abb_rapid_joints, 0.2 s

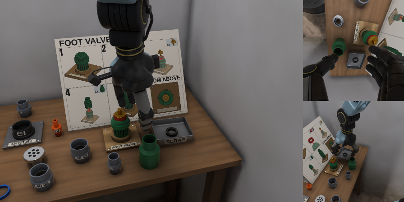R joints 9 16 25 130 -13 25 -34, 570 127 158, 18 7 -98, 48 86 15, 80, tips 0 -54 176, 30 49 178, 0 49 178, -30 49 178. Torso joints 470. Camera 163 -248 548, 65 53 -55, 63 -78 0
MoveAbsJ [9.3,16.4,25.1,129.8,-13.2,24.6,-34.3], vmax, fine, tool0;
g_MoveTo 80.0;
Set_thumb [0.0,-54.1,175.9];
Set_index [30.3,48.5,177.9];
Set_middle [0.0,49.2,178.2];
Set_ring [-30.3,49.1,177.9];
Set_torso [470.4];

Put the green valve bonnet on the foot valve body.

MoveAbsJ [15.3,17.5,30.7,128.8,-16.6,28.1,-54.3], vmax, fine, tool0;
g_MoveTo 78.7;
Set_thumb [0.0,-52.1,175.9];
Set_index [30.3,48.4,177.9];
Set_middle [0.0,48.1,178.1];
Set_ring [-30.3,48.7,177.9];
